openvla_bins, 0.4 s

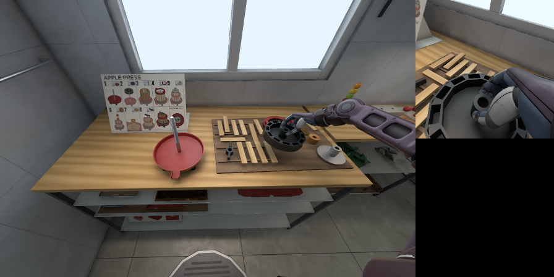R 327 -33 581, -47 67 57, -13 -69 71, 24, tips 12 21 104, 20 57 105, 4 59 105, -8 35 48, -18 34 43. Base. Camera 525, 0 -71 -70

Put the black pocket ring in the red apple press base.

64 100 107 128 111 113 30 128 128 128 128 128 128 128 128 128 128 128 128 128 128 128 128 128 128
